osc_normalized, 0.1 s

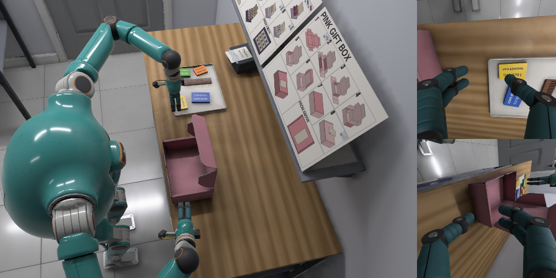R 357 -215 965, 12 78 -62, 10 61 79, 39, tips 0 -29 145, 12 27 147, -12 28 146. L 411 284 932, 4 -9 -100, 9 99 -8, 59, tips 0 39 145, 12 -38 147, -12 -37 146. Base. Camera 282 -591 2120, 16 49 -86, 97 -21 7

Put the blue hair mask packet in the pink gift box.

[0.000, 0.000, 0.000, 0.000, 0.000, 0.000, 0.38, 0.000, 0.000, 0.000, 0.000, 0.000, 0.000, 0.000, 0.000, 0.000, 0.133, 0.095, -0.025, 0.043, -0.057, -0.019, 0.06, 0.000, 0.000, 0.000, 0.000, 0.000, 0.000, 0.000, 0.000, 0.000, 0.000, 0.000, 0.000]
